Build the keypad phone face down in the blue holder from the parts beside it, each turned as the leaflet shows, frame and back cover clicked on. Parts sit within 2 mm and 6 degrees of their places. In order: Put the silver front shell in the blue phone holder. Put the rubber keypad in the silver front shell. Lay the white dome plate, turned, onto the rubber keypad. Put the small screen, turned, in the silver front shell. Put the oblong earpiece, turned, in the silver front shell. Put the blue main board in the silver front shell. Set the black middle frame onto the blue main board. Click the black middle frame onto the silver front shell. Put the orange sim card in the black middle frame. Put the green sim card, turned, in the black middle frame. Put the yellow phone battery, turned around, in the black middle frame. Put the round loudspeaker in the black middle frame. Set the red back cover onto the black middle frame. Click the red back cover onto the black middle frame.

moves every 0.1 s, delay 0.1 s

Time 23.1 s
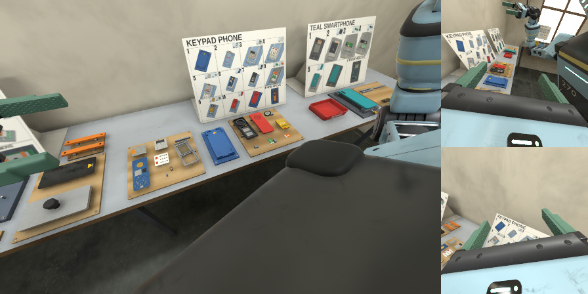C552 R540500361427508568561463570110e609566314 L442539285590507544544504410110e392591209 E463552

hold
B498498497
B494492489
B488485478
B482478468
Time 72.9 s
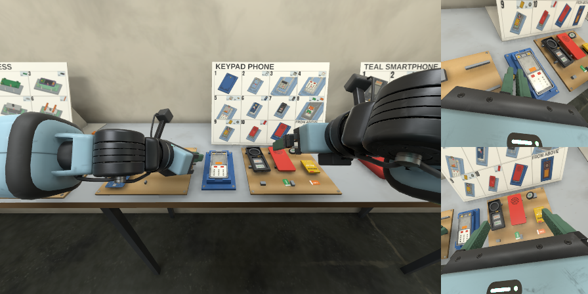C536 R545557322501567574600500499110e611558272 L482574334550558564579500439007e382533273 E500535

L511498507500521500500
L509498507501519500500
L509498508501517499500e505512507
L509500507500517500500e504529510
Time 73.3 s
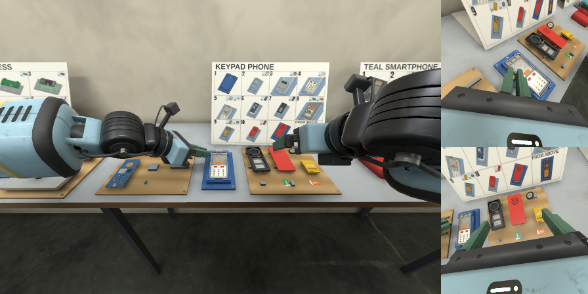C536 R545557322501567574600500499110e611558272 L487573338569557544554500416007e384531274 E500535

L511500507500519500500e508539513
L514500509501523500500e519545518
L516499511501526500500e529539520
L515501511500523500500
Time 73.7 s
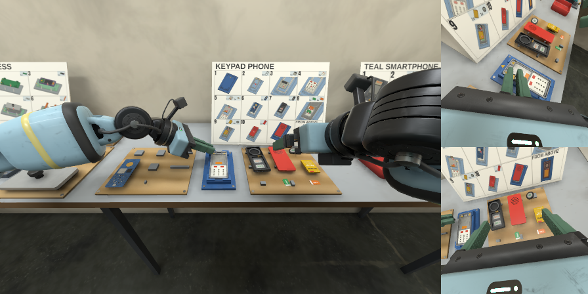C536 R545557322501567574600500499110e611558272 L492573341579557520525499403007e392548282 E500535

L514502509500519499500
L511504506501512499500
L507507504501507500500
hold
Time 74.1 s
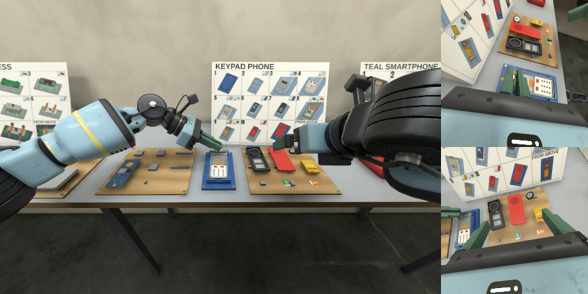C536 R545557322501567574600500499110e611558272 L497574345583556501501499400007e403552287 E500535

hold
hold
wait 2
L500500501
L499500501
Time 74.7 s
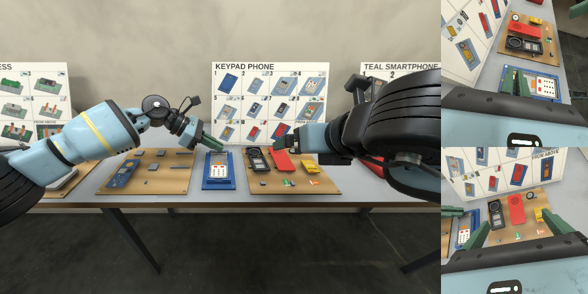C536 R545557322501567574600500499110e611558272 L498575345583556499500499400007e403552287 E500535

hold
hold
L500501500
L500503499
L500505499
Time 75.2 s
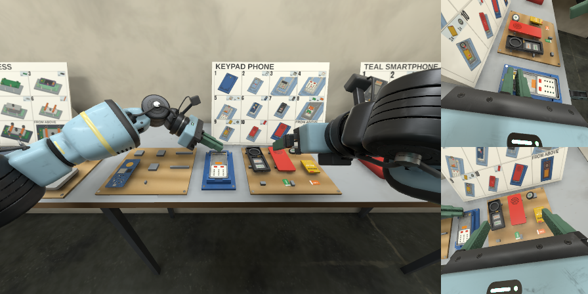C536 R545557322501567574600500499110e611558272 L498575345583556500500499400007e403553287 E500535

L500505499
L500503499499500501500
hold
L500500500500500500500
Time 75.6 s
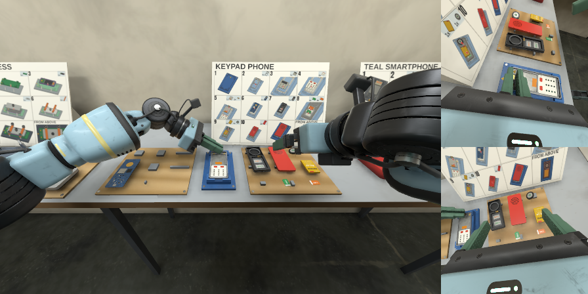C536 R545557322501567574600500499110e611558272 L498577345582557499500499400007e403553287 E500535

hold
hold
L500499499
hold
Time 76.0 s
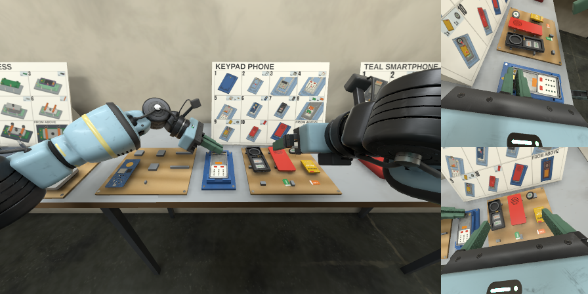C536 R545557322501567574600500499110e611558272 L498577345582557499500499400007e403553287 E500535

hold
L500500501
hold
hold
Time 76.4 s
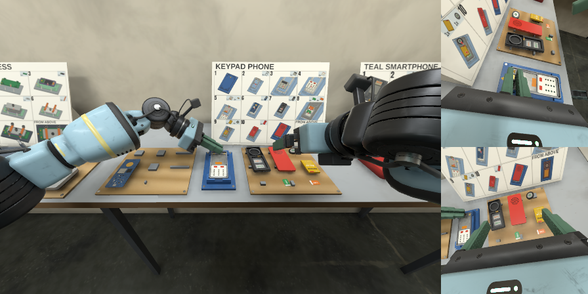C536 R545557322501567574600500499110e611558272 L498576345582557499500499400007e403553287 E500535

hold
L500500499
L501499498
L500500500
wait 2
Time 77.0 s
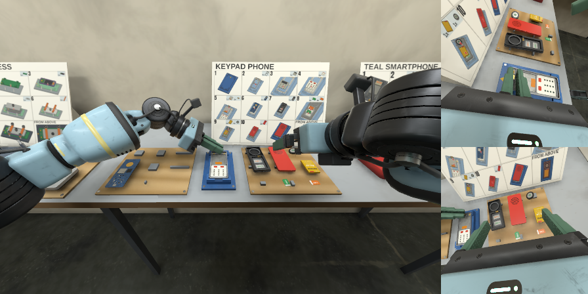C536 R545557322501567574600500499110e611558272 L498576345582557499500499400007e403553287 E500535

hold
L500500500500500500510
L500500500500500500508
hold
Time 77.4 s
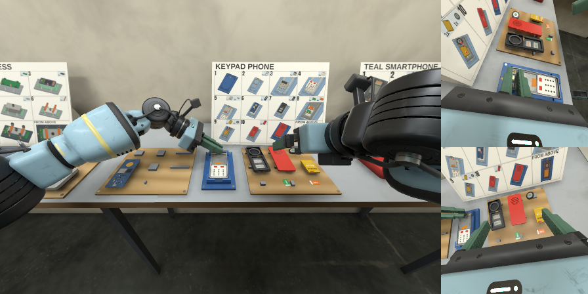C536 R545557322501567574600500499110e611558272 L498576345582557499500499400017e403553287 E500535

hold
hold
L500496500
L500493500
L500494500
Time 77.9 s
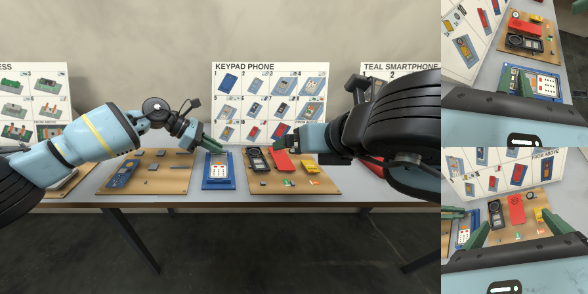C536 R545557322501567574600500499110e611558272 L498576345582557499500499400015e403553287 E500535

hold
hold
L495495499500499500500
L489490497500496500500
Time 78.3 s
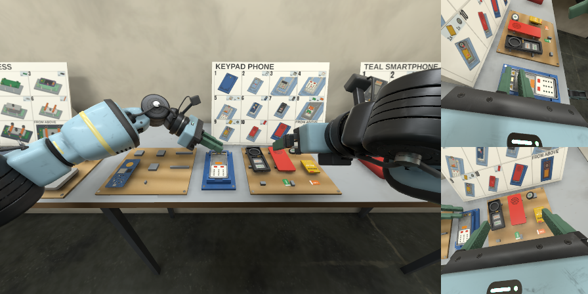C536 R545557322501567574600500499110e611558272 L497574345582557499500499400015e402552286 E500535

L477490495500489500500
L467494492500483500540
L460497491500478500540
L459499490500475500540e454481467
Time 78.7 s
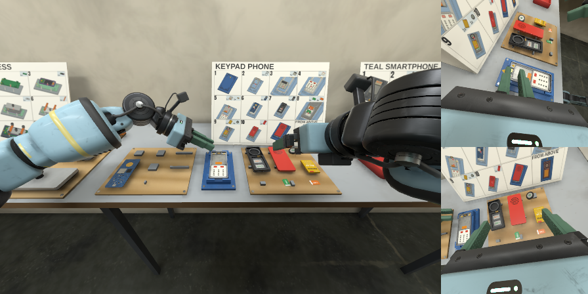C536 R545557322501567574600500499110e611558272 L486571342581557515519499402029e386548278 E500535

L460500491500473500527e460477466
L463500491500473500500e467481468
L465501491499474500500
L466501492499474500500e478497475
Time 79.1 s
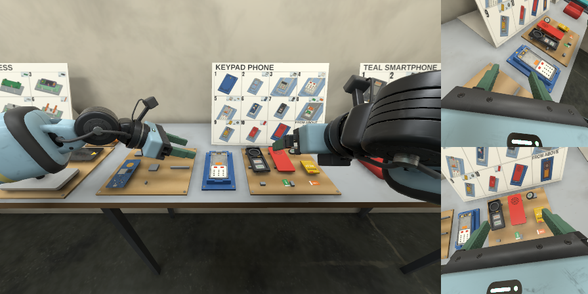C535 R545557322501567574600500499110e611558272 L471571339570557542552500414064e373542267 E500535

L466501492499473500500e484504480
L464501492499472500500
L462501493500471500500
L461502492500470500500
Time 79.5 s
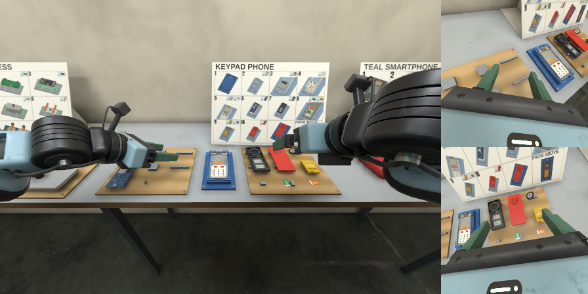C536 R545557322501567574600500499110e611558272 L454571335545558568584499445064e364542256 E500535

L459502491500471500500
L457503490500472500500
L459504491500475500500e493498489
L464504492499481500500e494498489
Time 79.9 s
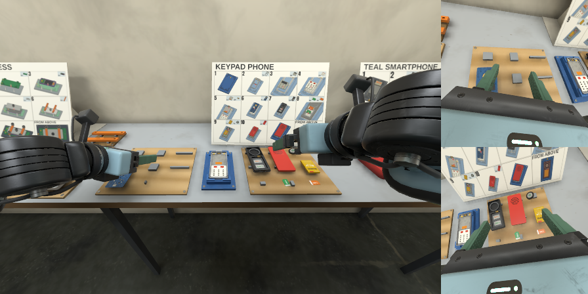C536 R545557322501567574600500499110e611558272 L439572331517558580598500479064e361544252 E500535

L473506494499487501500
L483508496499493501500
L492506498500497500500
hold
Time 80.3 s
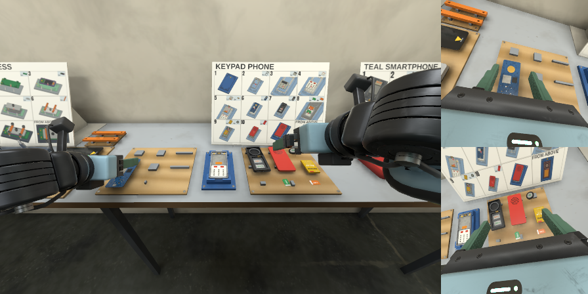C536 R545557322501567574600500499110e611558272 L427574328500558581600500500064e359544247 E500535

hold
hold
hold
L500505500500500500496
L500510500
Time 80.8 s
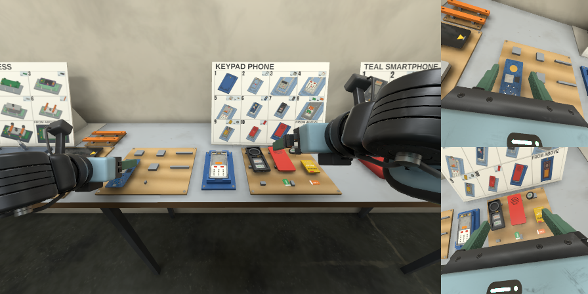C536 R545557322501567574600500499110e611558272 L426575328499558582600500501062e359545247 E500535

L500512500
L500510500
L500507500
L500504500
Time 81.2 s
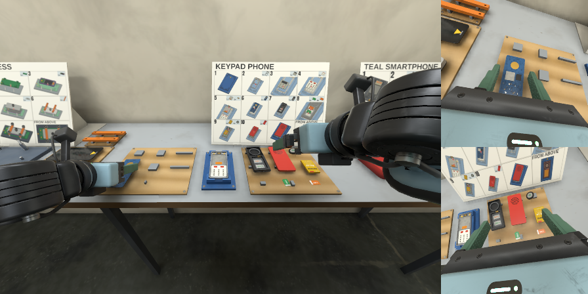C536 R545557322501567574600500499110e611558272 L426579328499558582600500501060e359546247 E500535

L500502500
hold
hold
L500500500499499501485
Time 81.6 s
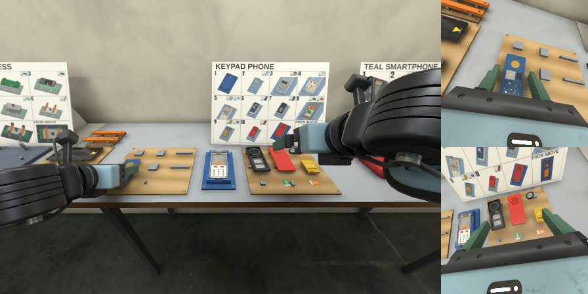C536 R545557322501567574600500499110e611558272 L426580328499558582600500501060e359547247 E500535

hold
L500500501500500500500
hold
hold
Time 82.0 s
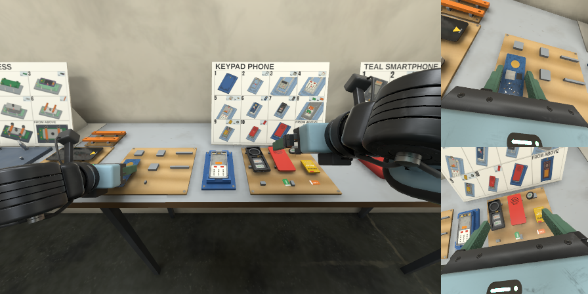C536 R545557322501567574600500499110e611558272 L426580329499558581600500501047e359547248 E500535

hold
L503494500
L509488500
L523487502e513491522
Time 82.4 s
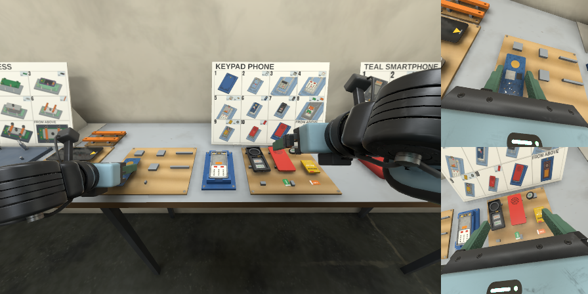C536 R545557322501567574600500499110e611558272 L428578328499558581600500501047e360546249 E500535

L538489504e523490536
L549491505e532492545
L553494505500501500500e540493546
L556495505e543493544
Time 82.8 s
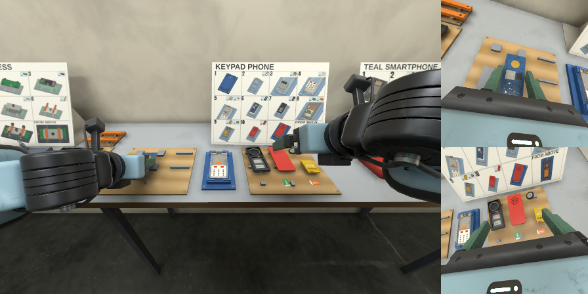C536 R545557322501567574600500499110e611558272 L447574330499558581600500501047e373542266 E500535

L557496505e550493542
L557498505e550494537
L556498505500501500500e550495531
L555499505e553498527
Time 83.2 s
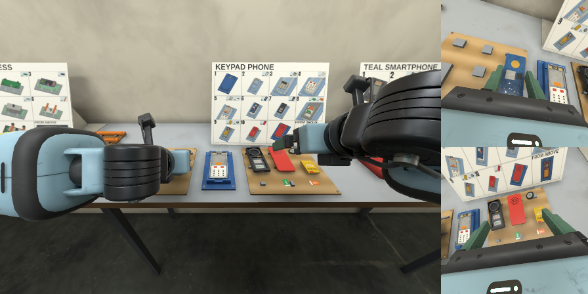C536 R545557322501567574600500499110e611558272 L471573333500558581600500500047e394540283 E500535

L554499504500501500500e552499522
L547500504e547500516
L537502503e535499510
L524506502e523502506
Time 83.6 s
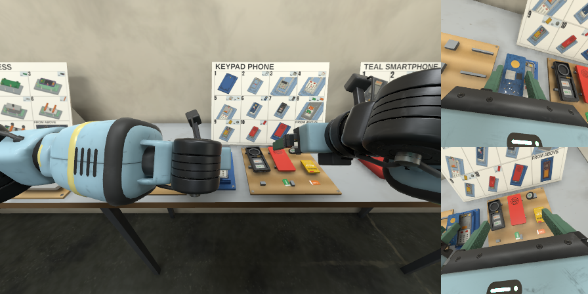C536 R545557322501567574600500499110e611558272 L490573334500558581600501499047e411539289 E500535

L513505502
L505504501
hold
hold
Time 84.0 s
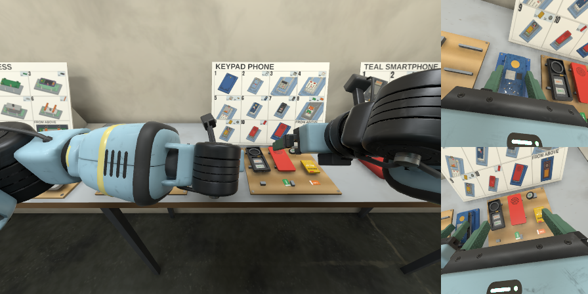C536 R545557322501567574600500499110e611558272 L495575334500558581600500499047e418540291 E500535

hold
L500502499
L500505499
L500505499
hold
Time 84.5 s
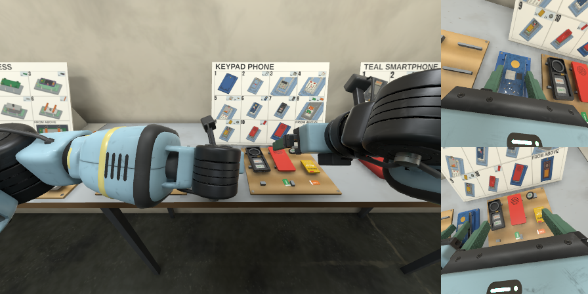C536 R545557322501567574600500499110e611558272 L495576334501558581600500499047e418541291 E500535

L500501500
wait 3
L501500499
L501499498
L500500499
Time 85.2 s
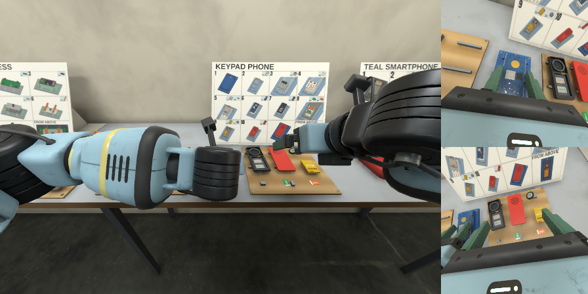C536 R545557322501567574600500499110e611558272 L495576334501558581600500499047e418541291 E500535

L499500501
hold
hold
hold
L500500500500500500508
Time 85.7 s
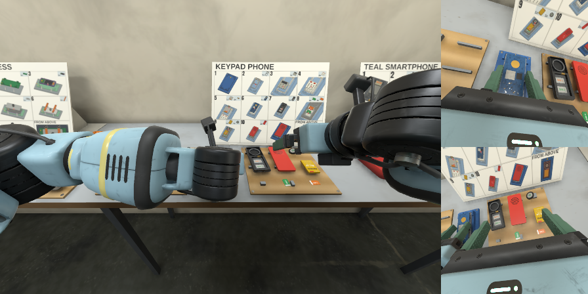C536 R545557322501567574600500499110e611558272 L495576334501558581600500499047e418541291 E500535

hold
hold
hold
L500498500
L500494500
